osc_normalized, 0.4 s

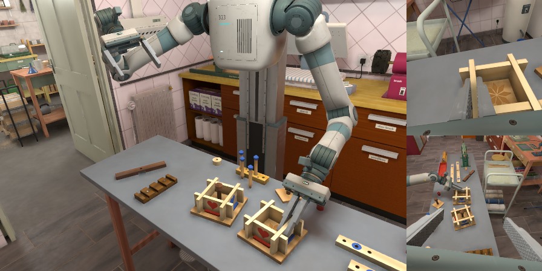R 498 -158 1302, 17 77 -62, 95 -30 -11, 128. L 517 389 878, 80 -12 -58, -15 -99 0, 11. Base. Camera 1122 599 1491, -70 -57 -43, -60 80 -7

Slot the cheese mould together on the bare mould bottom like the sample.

[0.000, 0.000, 0.000, 0.000, 0.000, 0.000, -1.00, 0.002, -0.006, 0.009, 0.002, -0.006, 0.000, 0.62, 0.000, 0.000, 0.000]
